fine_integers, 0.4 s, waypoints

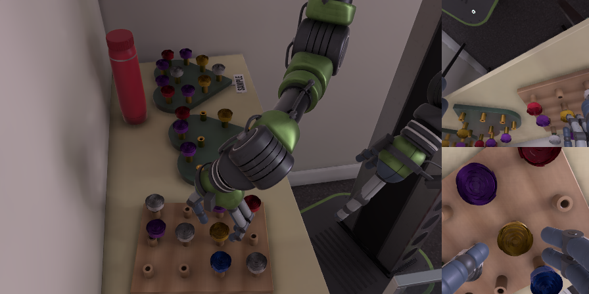R 533 22 84, 0 0 -100, -57 82 0, 51, tips 0 -35 146, 12 33 146, -12 33 147. L 298 119 165, 21 -37 -91, 86 50 0, 126, tips 0 75 145, 12 -74 147, -12 -74 147. Base. Camera 746 409 744, -34 -61 -71, -87 49 0
53267,2244,8384,9372,-29968,-3,5074,0,-3482,14579,1152,3293,14632,-1151,3312,14690,29819,11889,16507,13697,23810,-3043,12610,0,7517,14543,1151,-7409,14653,-1152,-7409,14653,0,0,0

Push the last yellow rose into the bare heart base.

53212,2159,7378,9376,-29981,-10,3965,0,-2632,14579,1152,2493,14733,-1151,2462,14690,29815,11888,16511,13697,23800,-3036,12610,0,7519,14542,1152,-7410,14652,-1152,-7410,14652,-11,0,0
